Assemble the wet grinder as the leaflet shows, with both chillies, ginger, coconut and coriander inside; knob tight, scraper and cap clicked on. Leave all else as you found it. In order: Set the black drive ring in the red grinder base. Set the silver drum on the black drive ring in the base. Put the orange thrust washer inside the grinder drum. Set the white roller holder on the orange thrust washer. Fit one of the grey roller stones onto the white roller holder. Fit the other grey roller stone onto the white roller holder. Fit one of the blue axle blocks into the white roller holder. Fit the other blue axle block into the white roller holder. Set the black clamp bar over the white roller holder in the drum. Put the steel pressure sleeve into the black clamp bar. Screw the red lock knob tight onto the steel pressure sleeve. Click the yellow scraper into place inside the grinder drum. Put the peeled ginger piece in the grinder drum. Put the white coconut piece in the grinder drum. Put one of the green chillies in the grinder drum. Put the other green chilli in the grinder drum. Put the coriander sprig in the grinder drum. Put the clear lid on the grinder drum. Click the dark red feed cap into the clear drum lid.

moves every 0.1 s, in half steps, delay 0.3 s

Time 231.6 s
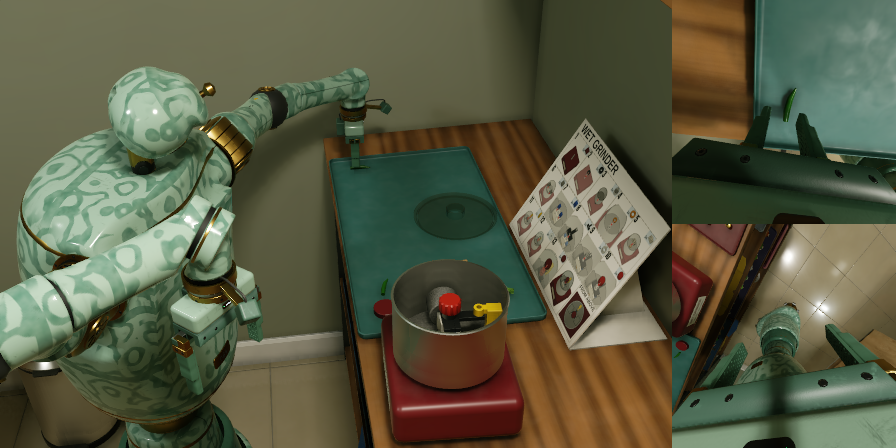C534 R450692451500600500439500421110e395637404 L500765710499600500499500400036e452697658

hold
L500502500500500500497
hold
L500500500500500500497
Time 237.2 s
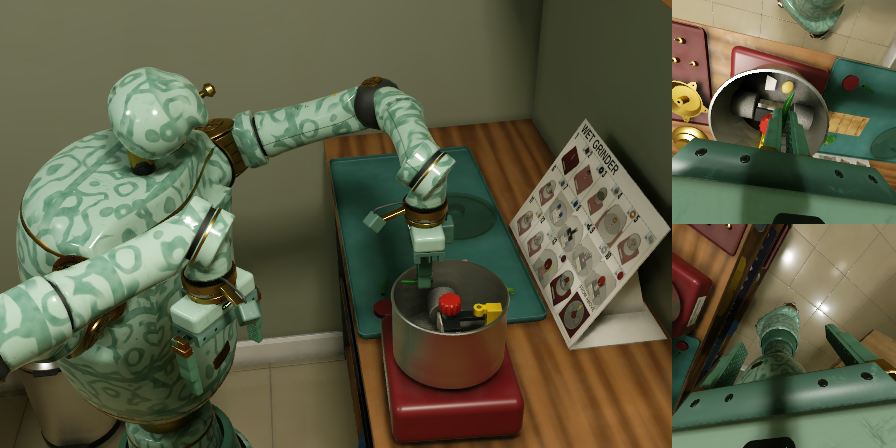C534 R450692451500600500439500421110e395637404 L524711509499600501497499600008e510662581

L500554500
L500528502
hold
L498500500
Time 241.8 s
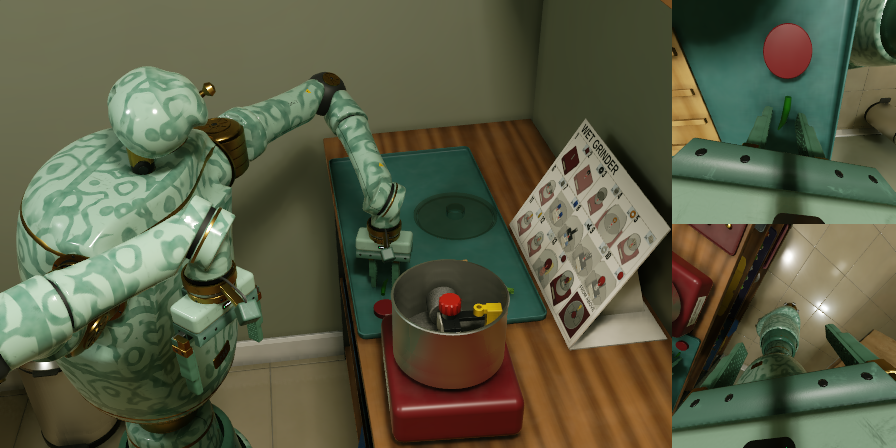C534 R450692451500600500439500421110e395637404 L511768583500600500402500522033e484684643

hold
L498498500500500500497
hold
L500500500500500500497
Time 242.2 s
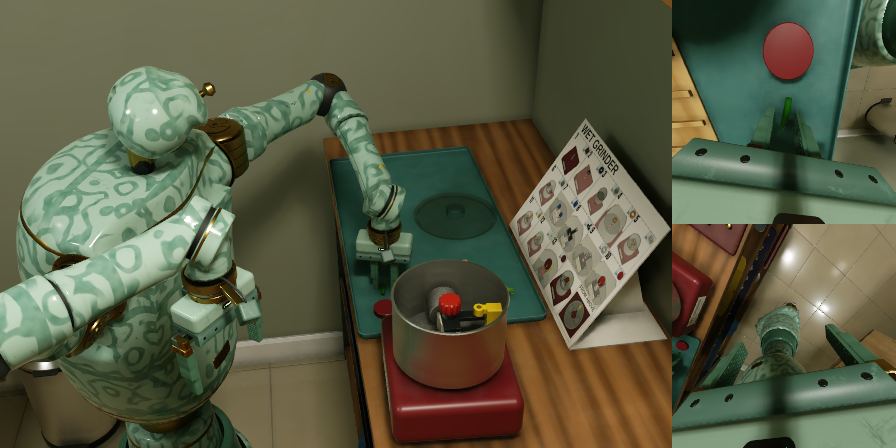C534 R450692451500600500439500421110e395637404 L511769583500600500402500522027e484684643

hold
L500500502500500500497
hold
L500498500500500500497
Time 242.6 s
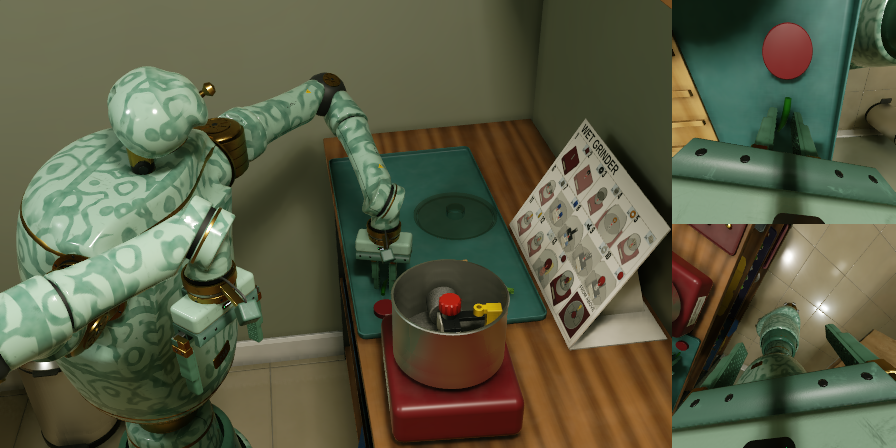C534 R450692451500600500439500421110e395637404 L511769583500600500402500522021e484684643

hold
L498500500500500498497
L498500500
L500500500500500500497
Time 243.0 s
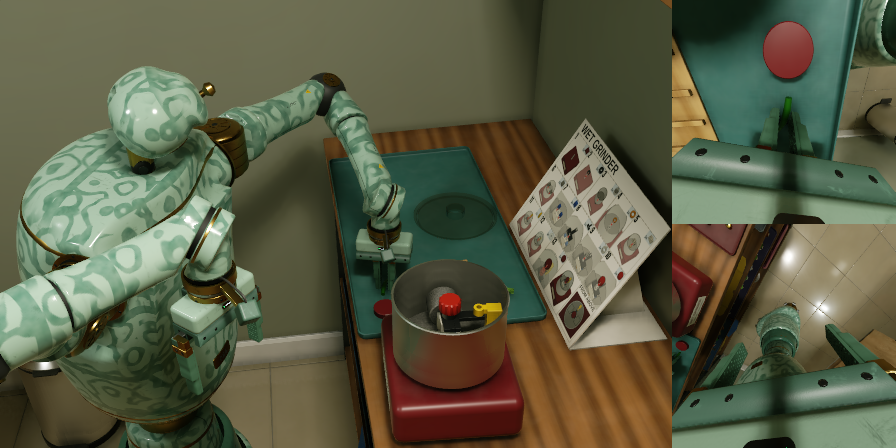C534 R450692451500600500439500421110e395637404 L511769583500600500402500522015e484684643

L500498500
hold
hold
hold
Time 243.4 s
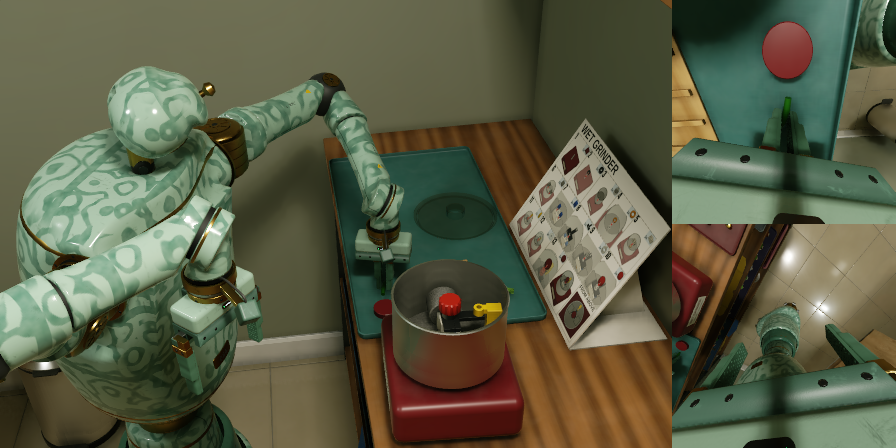C534 R450692451500600500439500421110e395637404 L511769583500600500402500522009e484684644

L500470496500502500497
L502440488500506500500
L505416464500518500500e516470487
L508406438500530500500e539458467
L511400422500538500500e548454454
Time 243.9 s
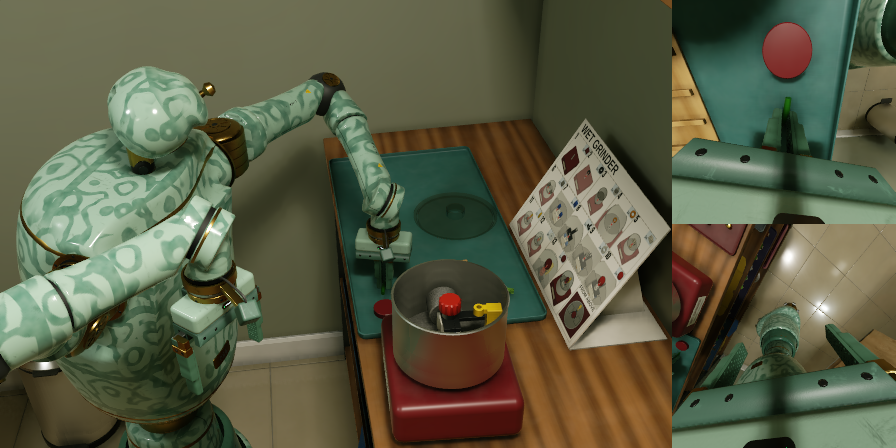C534 R450692451500600500439500421110e395637404 L511767583500600500403500523008e484683644

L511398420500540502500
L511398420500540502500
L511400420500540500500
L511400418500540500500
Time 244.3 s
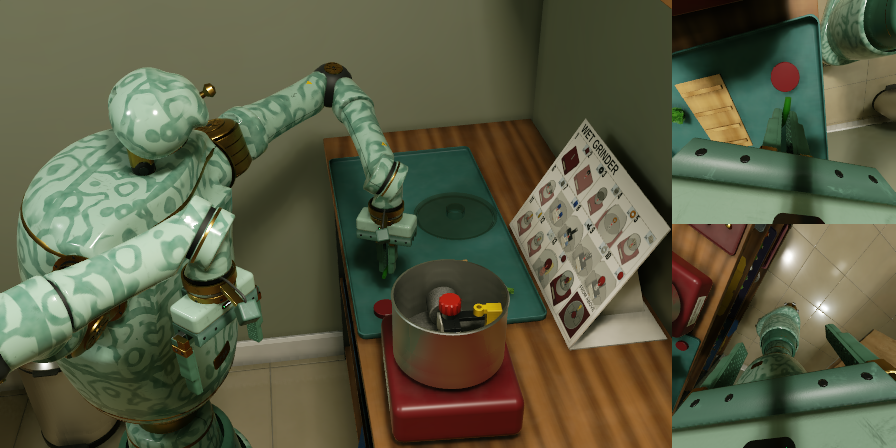C534 R450692451500600500439500421110e395637404 L513748571501600500409501540009e489676639

L511398418500540500500
L511398420500540500500
L511404418498540500500
L515434403498548500500
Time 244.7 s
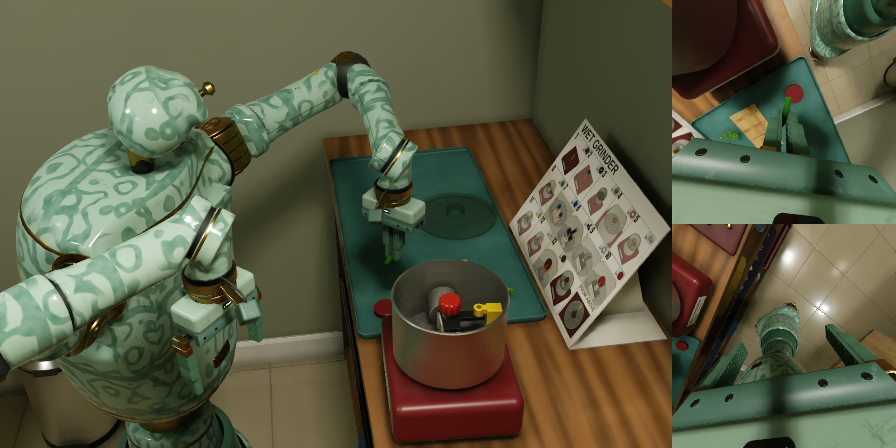C534 R450692451500600500439500421110e395637404 L515726554500600500424500565008e498665625

L516466387500556500500e530482389
L518488377500560500500e530500379
L518498375498560500500e524514379
L516512393498552498500e516524395
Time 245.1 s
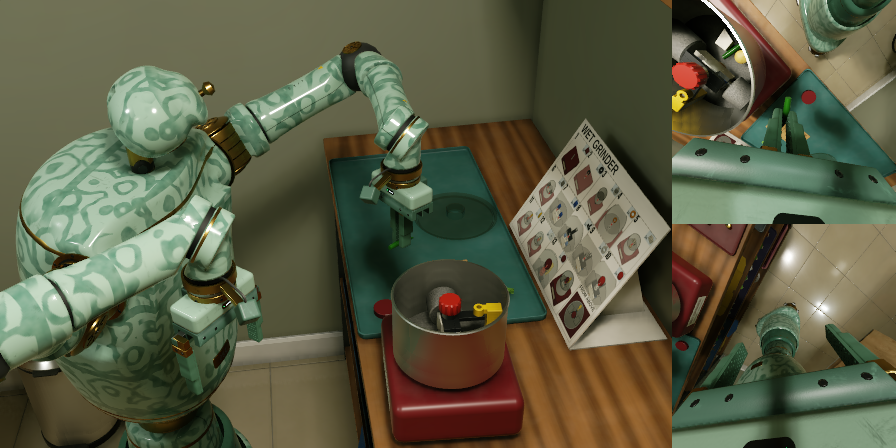C534 R450692451500600500439500421110e395637404 L517707536500600500448500585008e504654608

L513530417498540498500
L508556454498524498500
L503578484
L502590502
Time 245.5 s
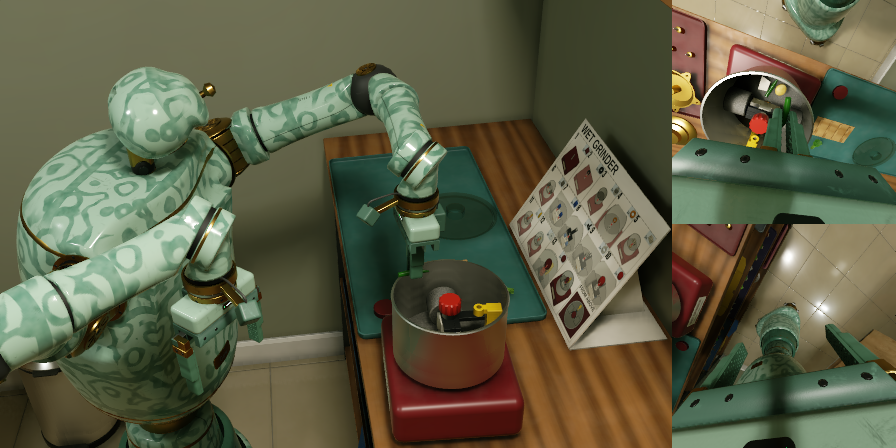C534 R450692451500600500439500421110e395637404 L521707511499600501488499599008e509656583

L500588504
L500572502
L500552500
L500526502
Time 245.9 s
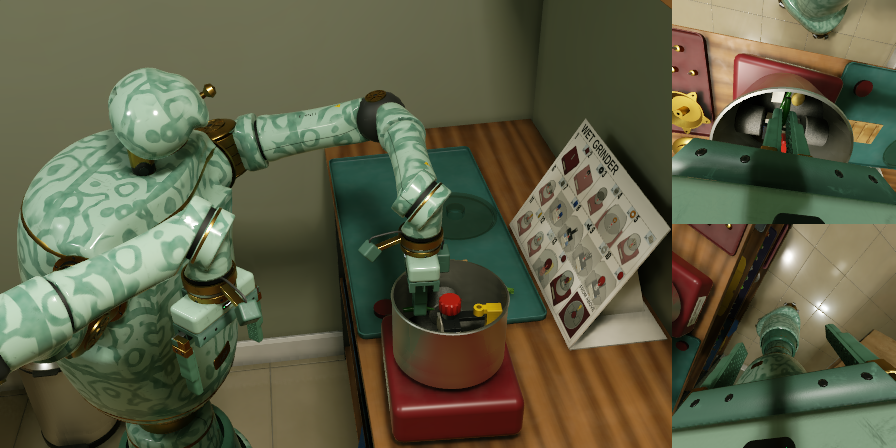C534 R450692451500600500439500421110e395638404 L521721505500600500498500600008e511666577

L498508502
hold
hold
L500498500500500500513
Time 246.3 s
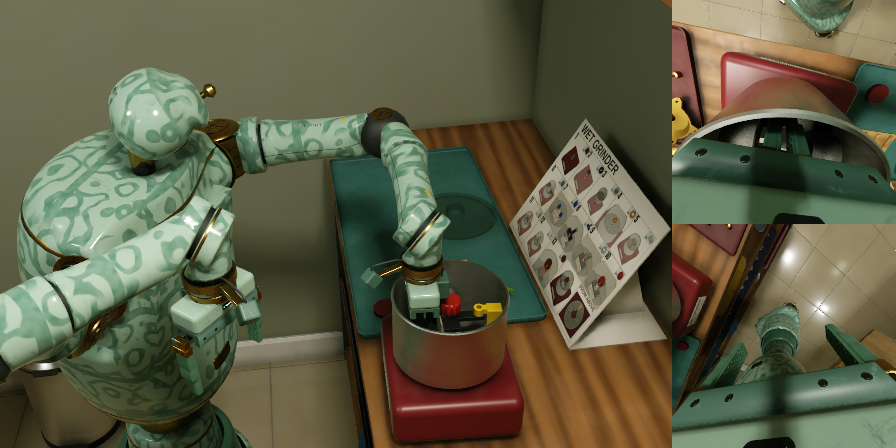C534 R450692451500600500439500421110e395638404 L522733505500600500498500600008e512674577

hold
hold
hold
L498494500
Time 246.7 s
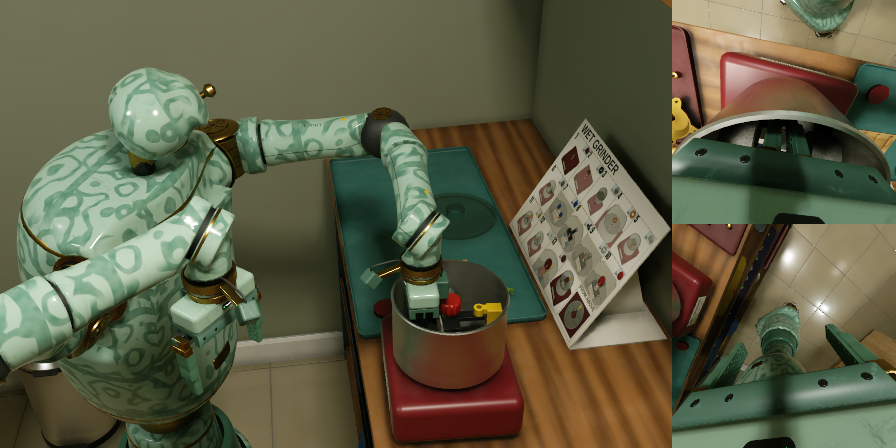C534 R450692451500600500439500421110e395638404 L522733505500600500498500600019e512674577

L500468500
L500436500
L498402500
L500386502500496500500
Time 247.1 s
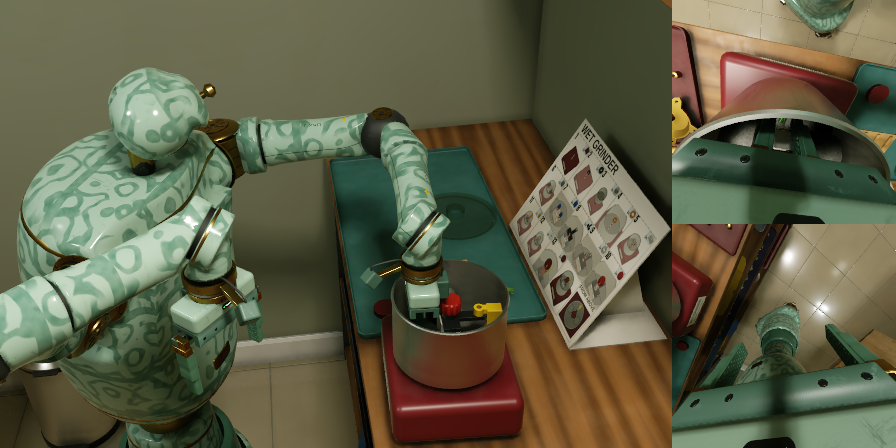C534 R450692451500600500439500421110e395638404 L522732505500600500498500600021e512673577

L511406518500480500500
L523440537500460500500
L536472553500442502500
L540490559500432502500
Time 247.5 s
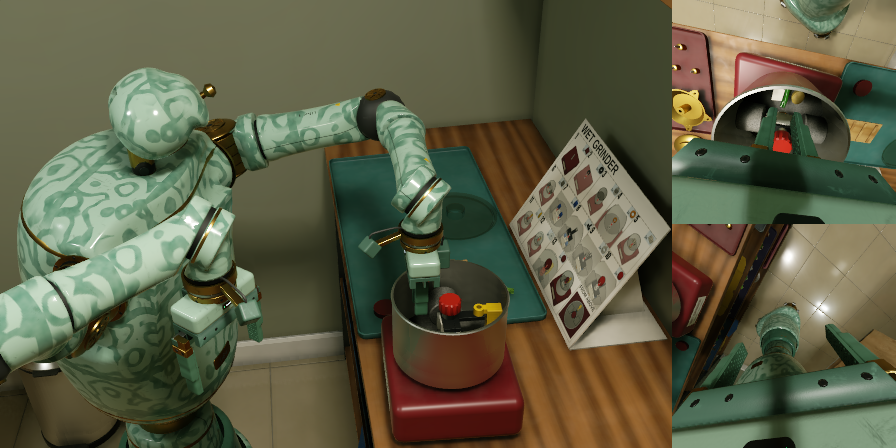C534 R450692451500600500439500421110e395638404 L522714505500600500497500600021e510662577

L542500561502430500500e491480542
L540500561502430500537e489478540
L542498561502430500500
L542500561500430500500
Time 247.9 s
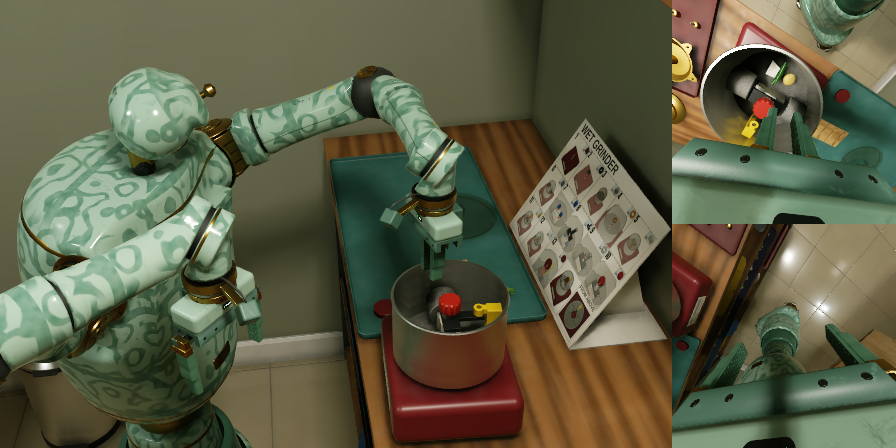C534 R450692451500600500439500421110e395638404 L529706515500600499460500592021e509655585

L542500563500430500500
L542498563502430500500
L542498561502430500500
L540502559500430500500
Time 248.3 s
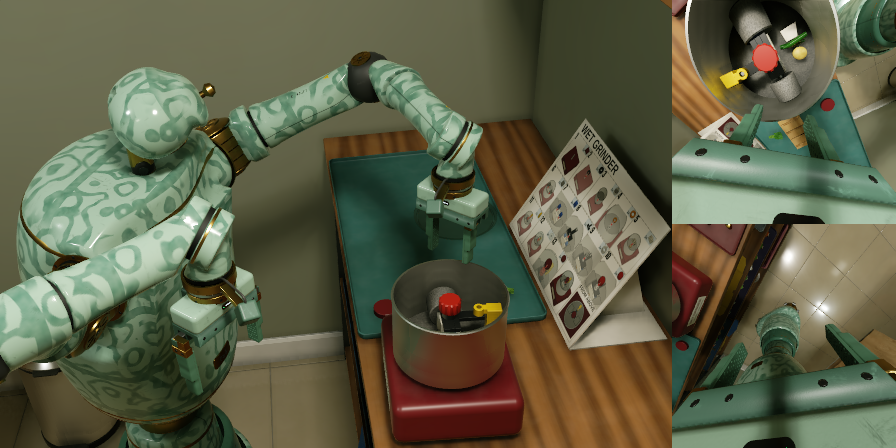C534 R450692451500600500439500421110e395638404 L538706527500600500420500559058e507652594

L540522561500430500500
L542546563502430500500
L542568563502430500500
L542580561502430500500e507542524
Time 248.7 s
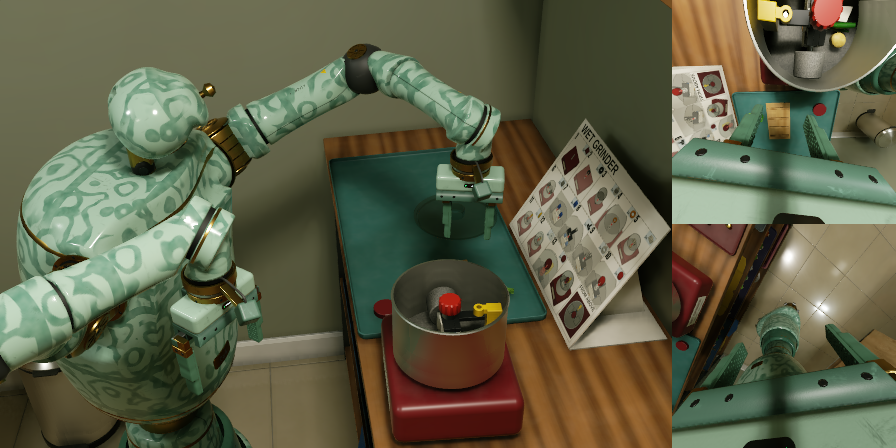C534 R450692451500600500439500421110e395638404 L547706540500600500401500512058e505651600

L542586561500430500500e509548522
Re502500500 L542586561500430498500e509554520
L542584563502430498500e507552516
L540584561502430498500
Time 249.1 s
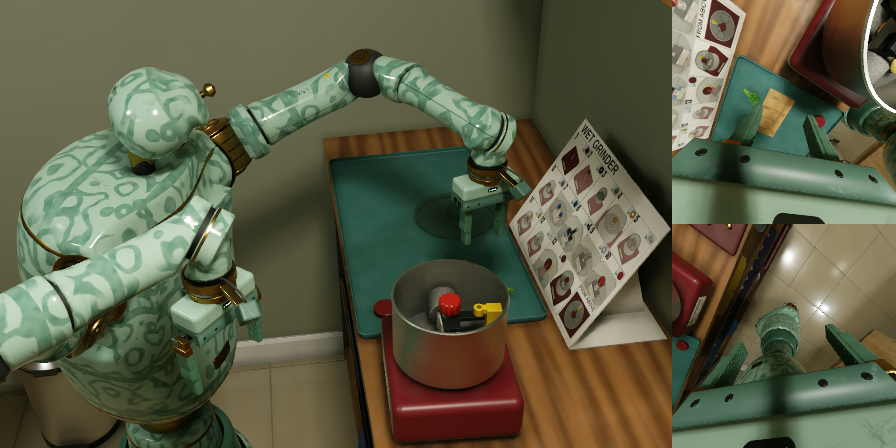C534 R450692451500600500439500421110e395638404 L556719553499600500408500461058e506657605

L540582557500434498500
L536574551500442498500e508550498
L523562535500460500500e504544496
L511548518500480498500e504530496
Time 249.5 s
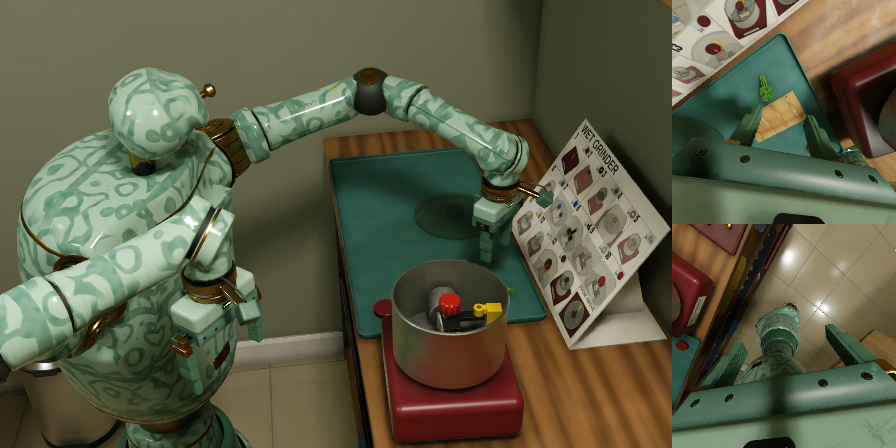C534 R450692451500600500439500421110e395638404 L565738566500600500440500420058e508668608

L504526504500494498500e502516498
hold
hold
hold
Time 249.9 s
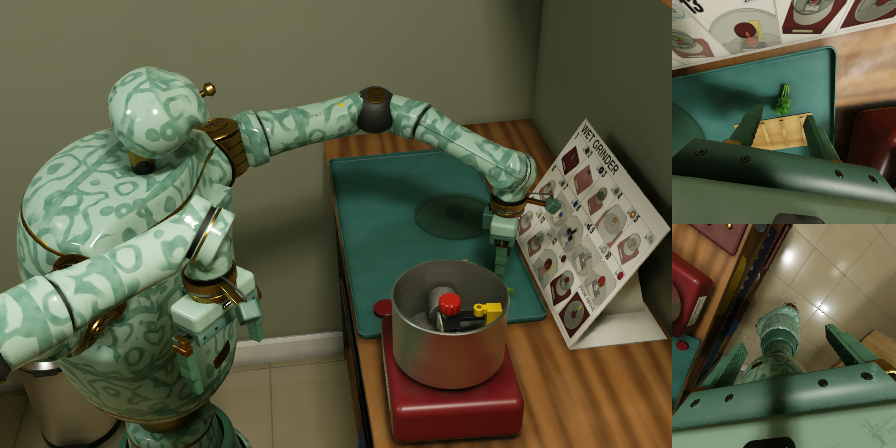C534 R450692451500600500439500421110e395638404 L571752574499600500467500405058e509676607

L496524500500500500497
L494550498500502500500
L496562498500502500497
L498556498
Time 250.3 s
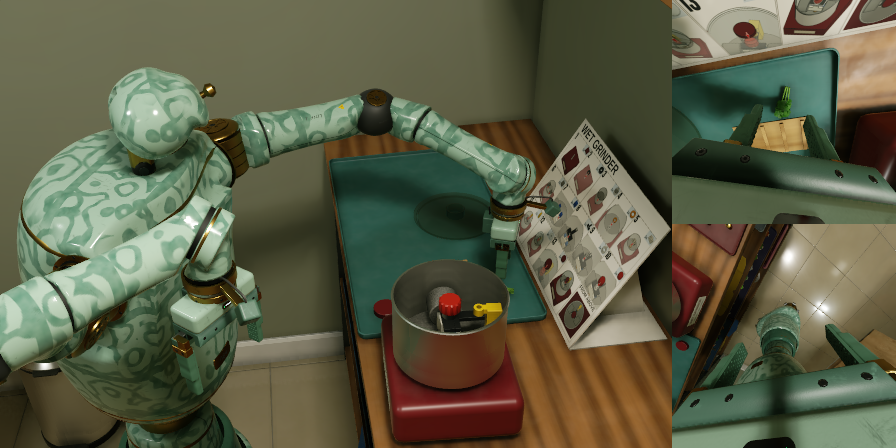C534 R450692451500600500439500421110e395638404 L571753574500600500468500405058e509677607

L498544500500500498497
L498530500
L500516500500500500497
L500504500
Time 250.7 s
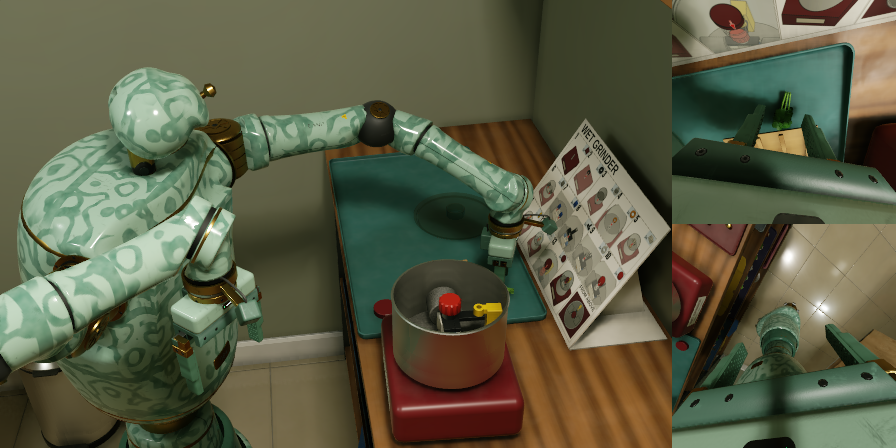C534 R450692451500600500439500421110e395638404 L570764573499600500467500406052e510684605

hold
L498498502500500498497
hold
L500500500500500500497
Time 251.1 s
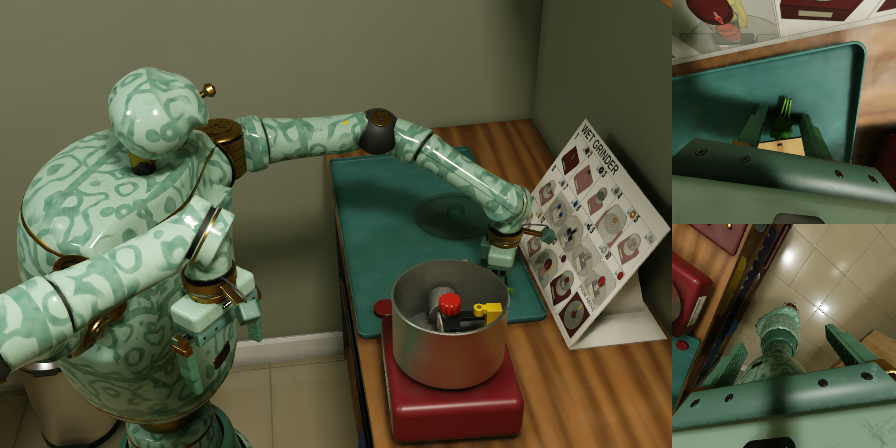C534 R450692451500600500439500421110e395638404 L570769573500600500467500406046e510686604

hold
L500498500500500500497
hold
L498498500500500500497
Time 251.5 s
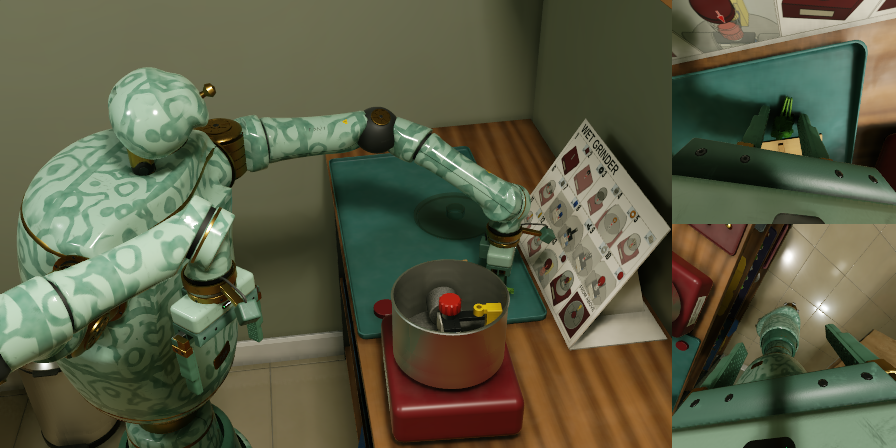C534 R450692451500600500439500421110e395638404 L570768573500600500467500406040e510686604

L498500500
L500500500500500500497
hold
L498498500500500500497
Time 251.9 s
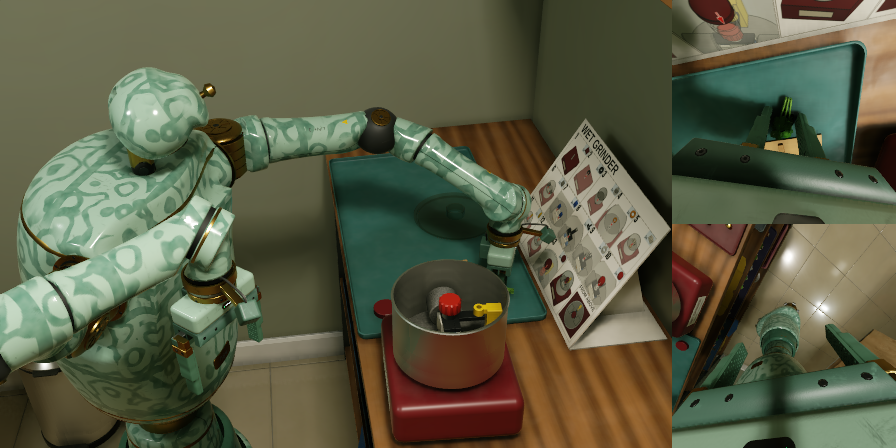C534 R450692451500600500439500421110e395638404 L570768573500600500467500406034e510686604

hold
L500500500500500500497
L500500500
L500500500500500500497
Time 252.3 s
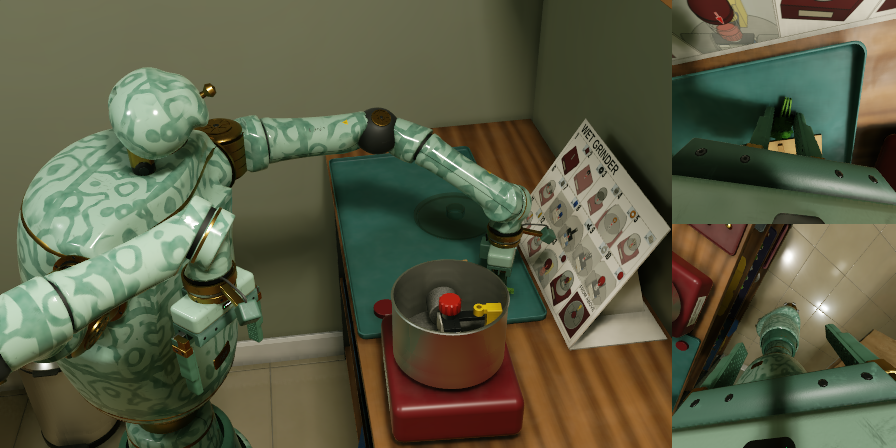C534 R450692451500600500439500421110e395638404 L570768573500600500467500406028e510686604

hold
hold
hold
L496468496500504500500
L492436490500512500500
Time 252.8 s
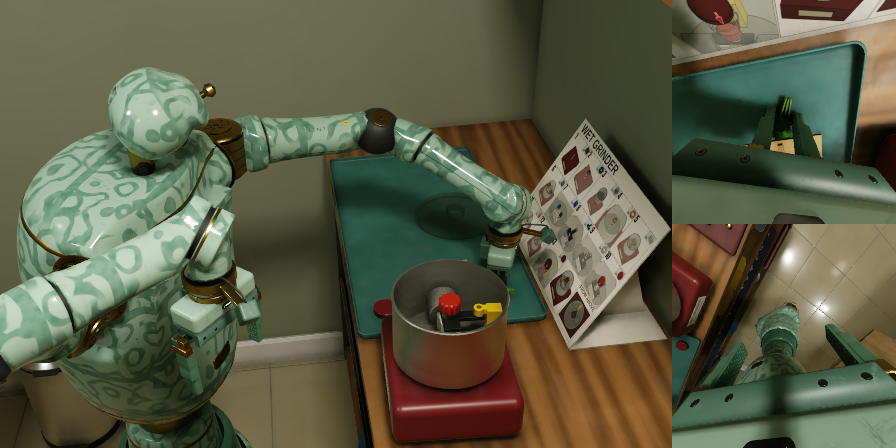C534 R450692451500600500439500421110e395638404 L570768573500600500467500406025e510686604

L481410475500532500500e493444520
L466400457500550500500e493442518
L460396445500564500500e492444512
L458400439498570502500e494448502
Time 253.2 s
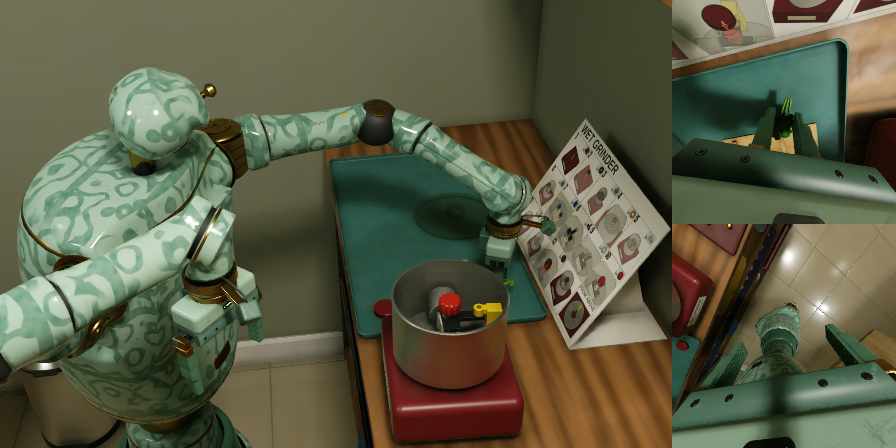C534 R450692451500600500439500421110e395638404 L569760572500600500461500408025e509683606

L456402439500572502500e496456496
L456400439500572502500e494458494
L456398439500572502500
L456400439500572502500
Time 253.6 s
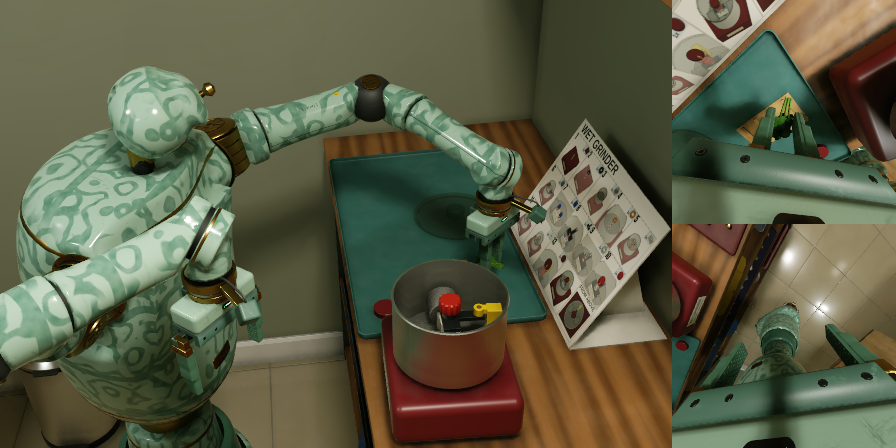C534 R450692451500600500439500421110e395638404 L561739561501600500424500435025e508671609

L456402439500572500500
L456406439498572500500
L456432439498572502500
L458462439500570502500
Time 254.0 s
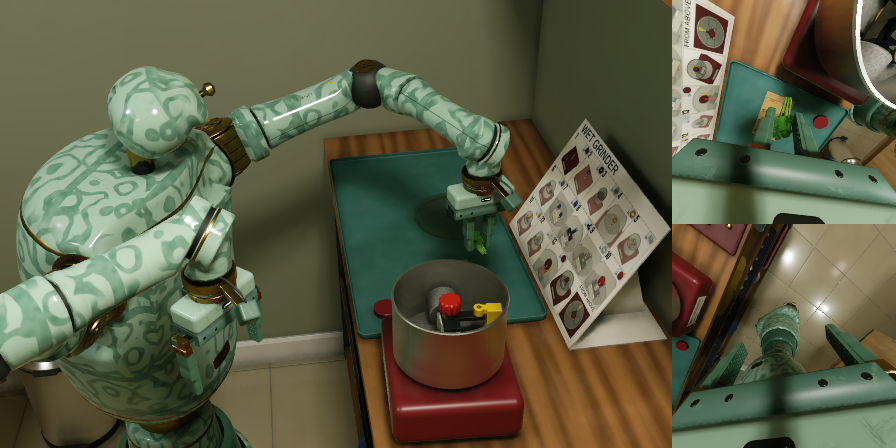C534 R450692451500600500439500421110e395638404 L552718548501600500402501481025e507662607

L458484439500570500500
L456496441500570500500
L456500441500570500500
L456498441500570500500
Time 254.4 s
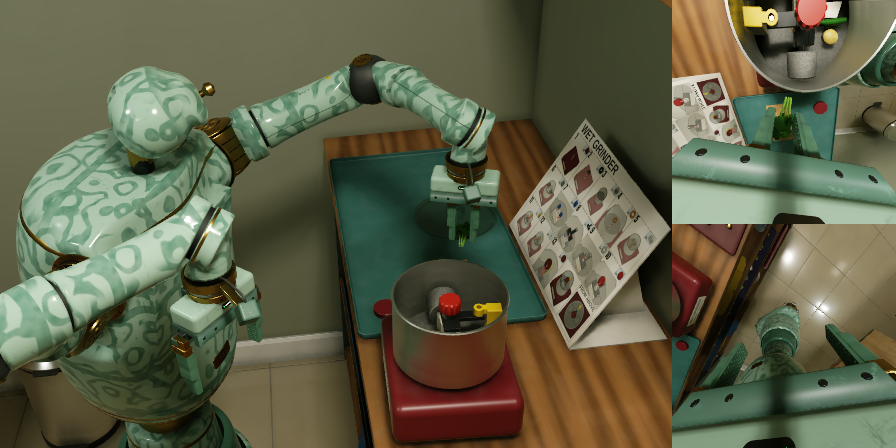C534 R450692451500600500439500421110e395637404 L543706536500600500406500533025e507657600

L458498441500570500500
L458500441498570500500
L456500441498570500500e506508454
L458500443500568500500
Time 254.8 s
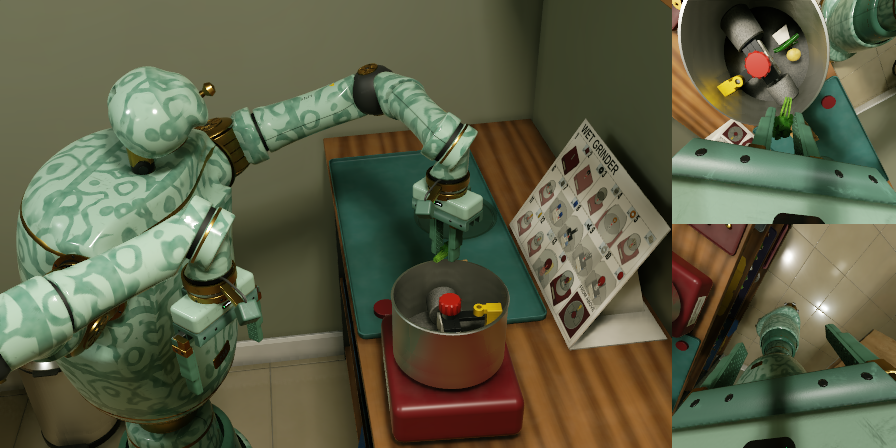C534 R450692451500600500439500421110e395638404 L533706523500600500434500575025e509659593

L462508449500562500500
L468524457500552502500
L481552477500530500500
L494576492
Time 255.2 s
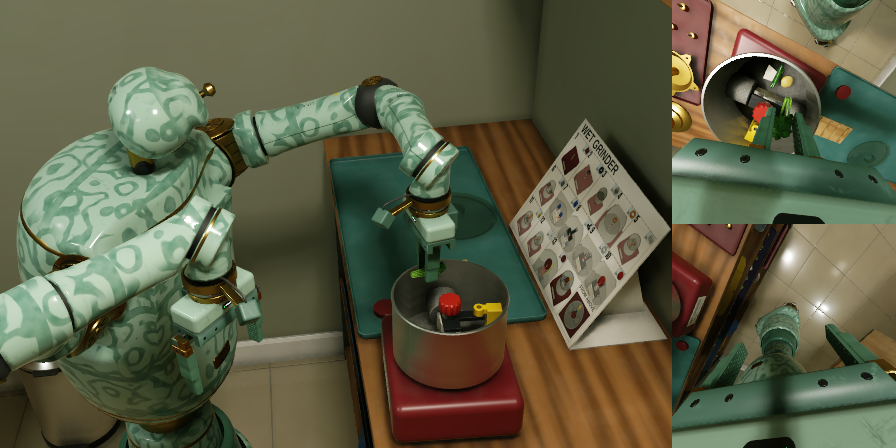C534 R450692451500600500439500421110e395638404 L525706511500600500479500598025e510661583

L500588502498500500500
L500586502
L498570502
L498550500
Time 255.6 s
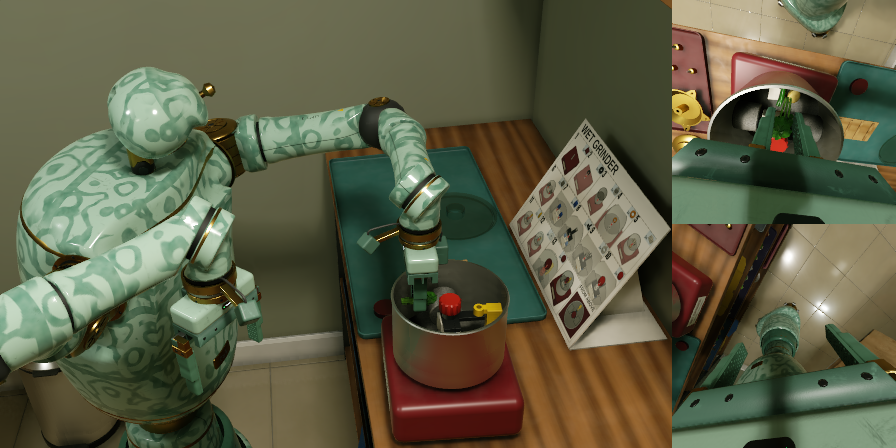C534 R450692451500600500439500421110e395638404 L521719507500600501498499600025e512669578

L500526500
L500508500
hold
hold
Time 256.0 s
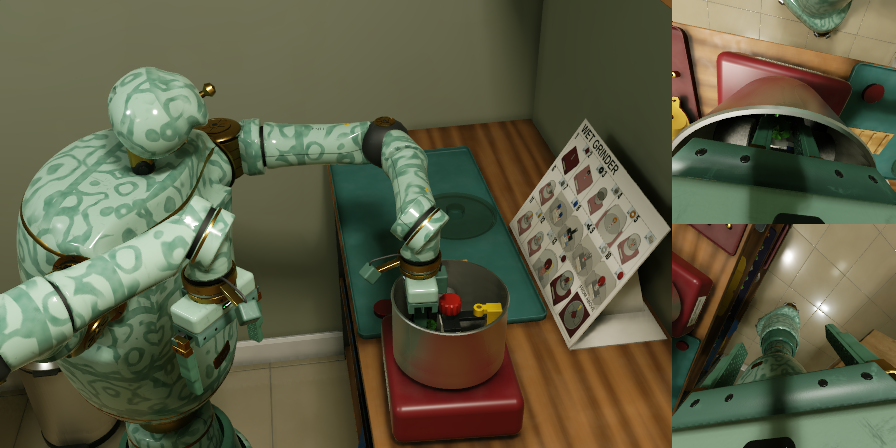C534 R450692451500600500439500421110e395638404 L521732507500600500498500600025e513679579

L498500502500500500512
hold
hold
L500498500
L500482500
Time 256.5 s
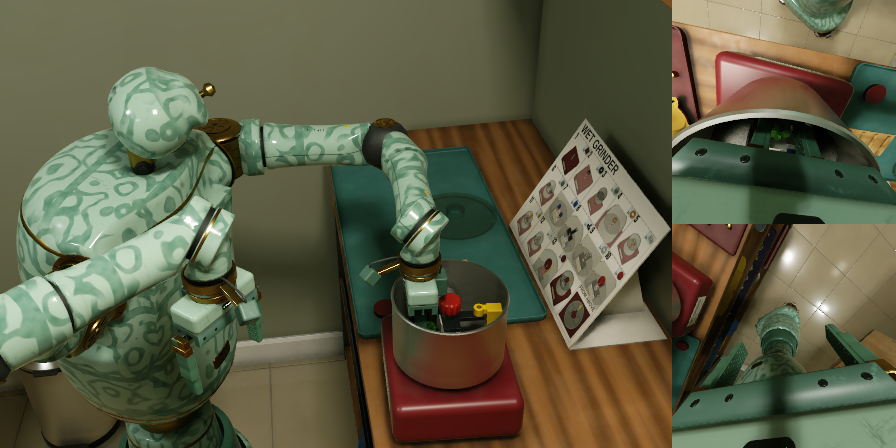C534 R450692451500600500439500421110e395638404 L521733507500600500498500600037e513680580

L500452500
L498416500
L498388498
L503392520500490500500
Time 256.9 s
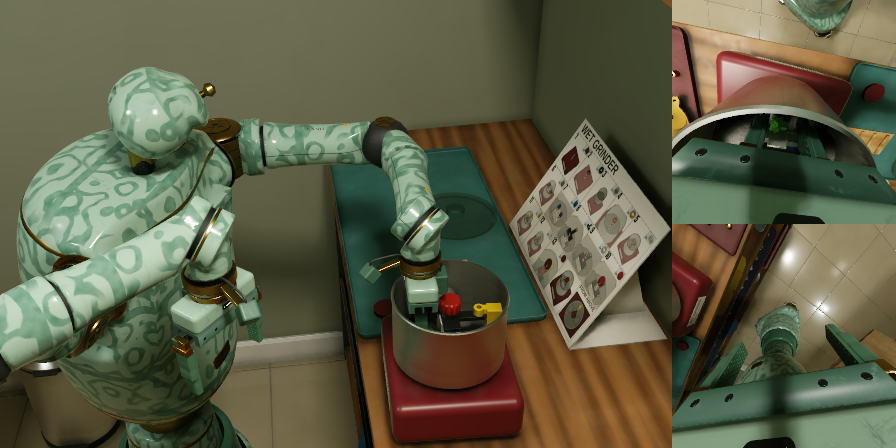C534 R450692451500600500439500421110e395638404 L521730507500600500498500600037e513680580

L512422556500470500500
L523458593500452500500
L530484619500440502500
L531498629502434502539
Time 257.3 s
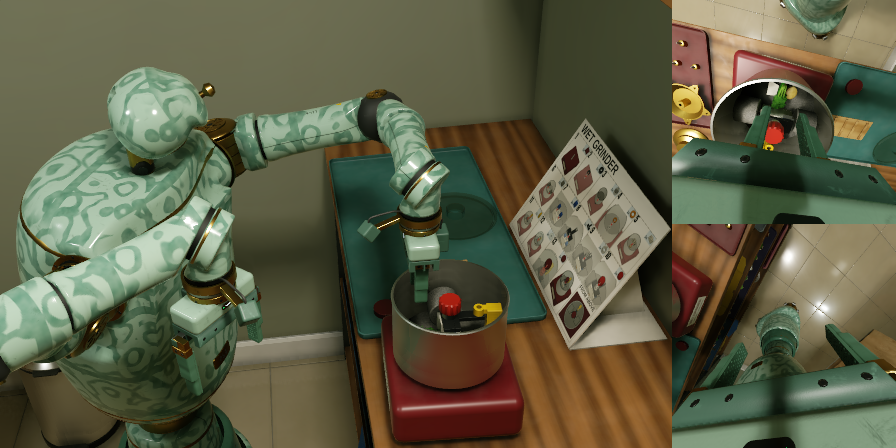C534 R450692451500600500439500421110e395638404 L522709510500600500492500600037e511666580

L529502629502430502500
L529508629502430502500
L531520629502432502500
L530534627502434500500
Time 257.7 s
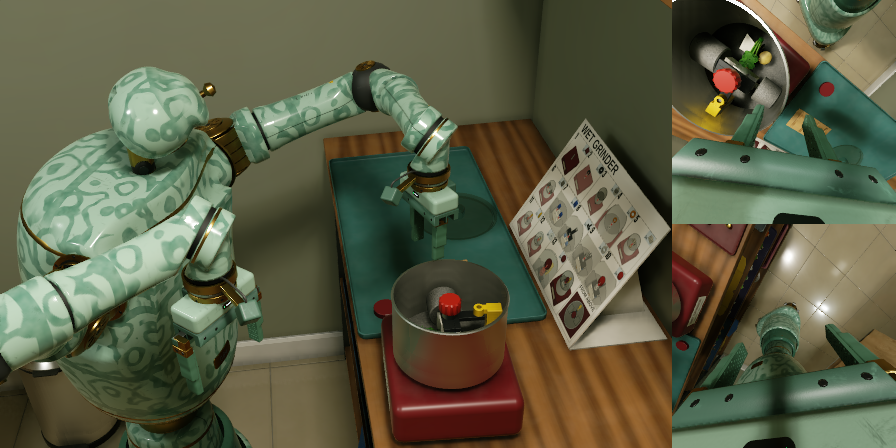C534 R450692451500600500439500421110e395638404 L528706534500600500451501587070e508661601

L530544623502436500500
L528552621502436500500
L528552621502436500500
L528552619502438500500
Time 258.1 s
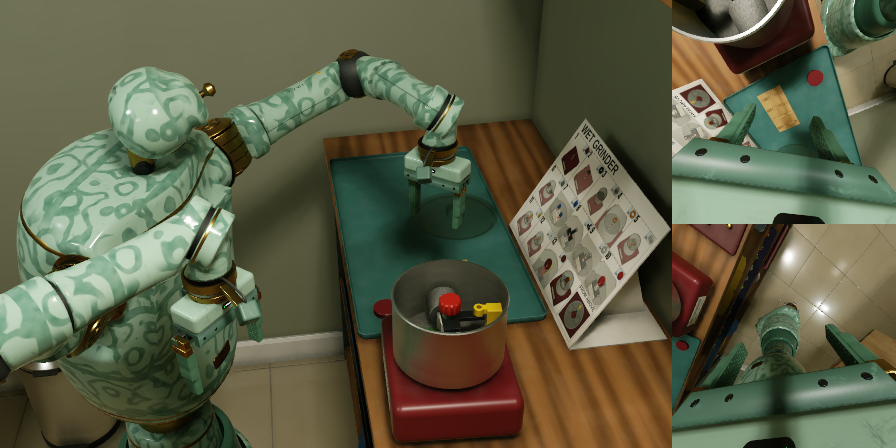C534 R450692451500600500439500421110e395638404 L535711560500600499416501554076e500663621

L528552619500438500500
L528552619502436500500
L528550619502436500500
L528548619502438500500
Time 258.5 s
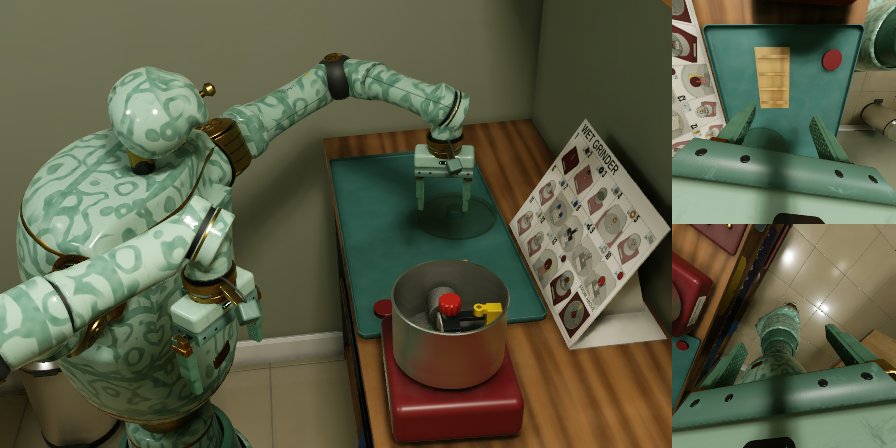C534 R450692451500600500439500421110e395638404 L542722585500600500401500510076e491670636

L528550619502438500500
L530550619500438500500
L530550619500438498500
L530548615502440498500e504506498
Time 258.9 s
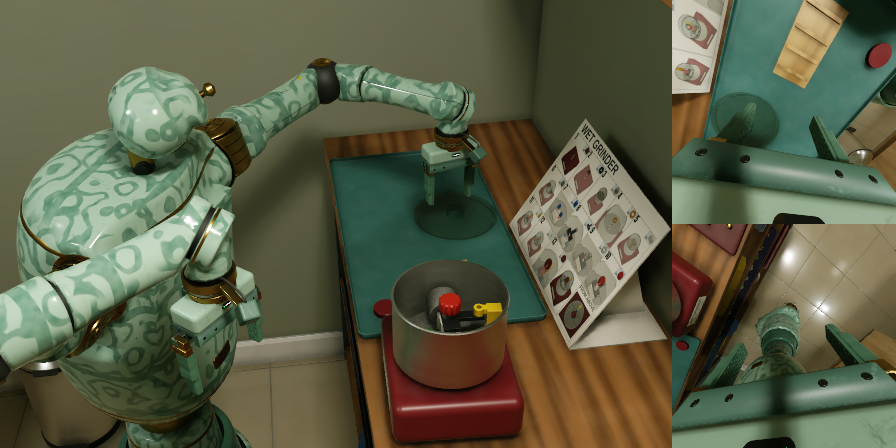C534 R450692451500600500439500421110e395638404 L548732611500600500407499464076e484676644

L528546609502442500500e516504487
L523540585502454498500
L514540552502474498500
L507530520502490498500
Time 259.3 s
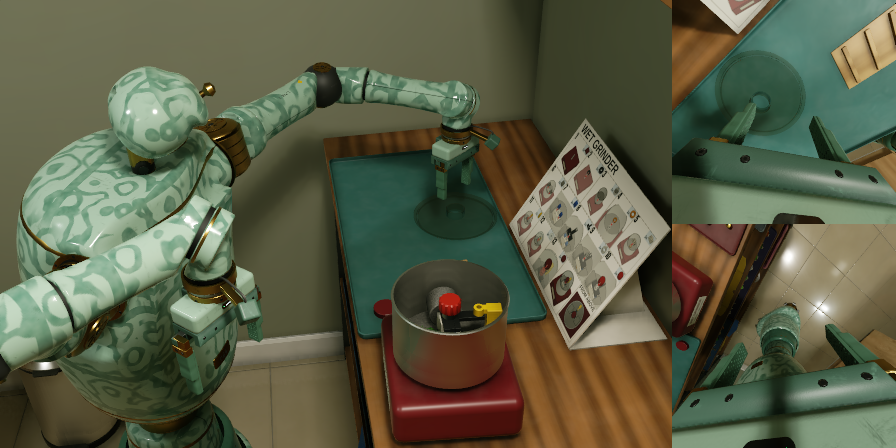C534 R450692451500600500439500421110e395638404 L555743635499600499431499427076e483679645

L502514504
hold
hold
hold
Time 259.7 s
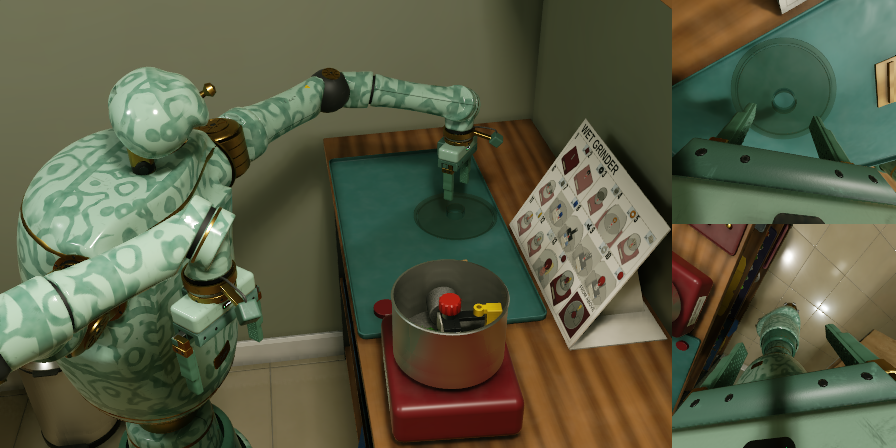C534 R450692451500600500439500421110e395638404 L557751645500600500445500416076e486681642

hold
hold
L500500498
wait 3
L498522500500498500488
L496546500500498500486
L496558502
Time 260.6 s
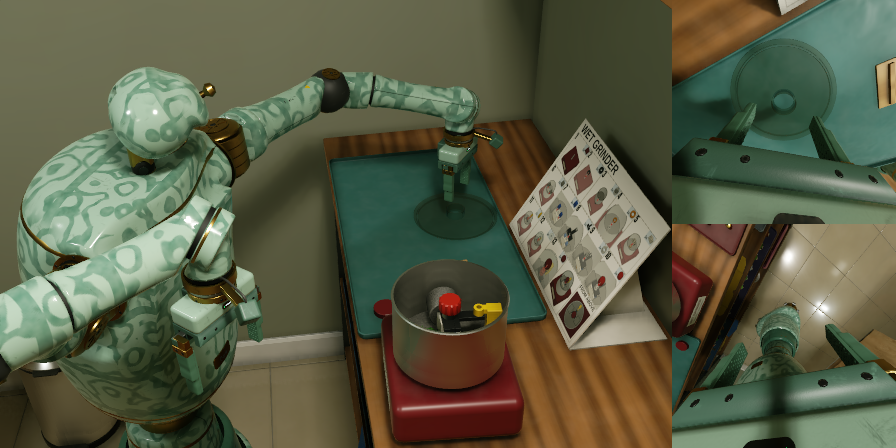C534 R450692451500600500439500421110e395638404 L557751645500600500445500416076e486681642

L498554502
L500542500
L500528500
L500514500
